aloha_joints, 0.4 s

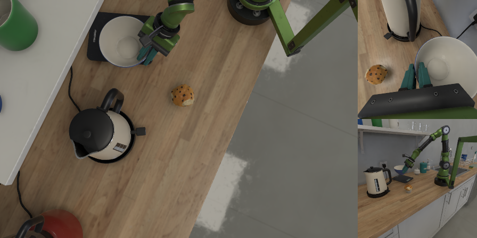R joints -11 5 2 128 8 13 141, 414 105 156, 57 17 -81, 55 -80 22, 13. Camera 429 404 1081, -5 -10 -99, -93 36 1
[-0.189, 0.081, 0.041, 2.242, 0.138, 0.220, 2.468, 0.14]

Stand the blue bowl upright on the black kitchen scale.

[-0.131, 0.264, -0.049, 2.205, 0.185, 0.040, 2.561, 0.00]
